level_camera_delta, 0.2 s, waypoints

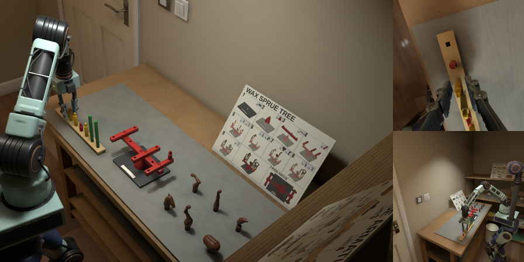R -438 1094 1408, 1 100 1, 75 -1 66, 30. Base. Camera 1164, 5 63 77, 100 -8 0

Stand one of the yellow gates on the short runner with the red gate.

R500500500500500500470 B500500500
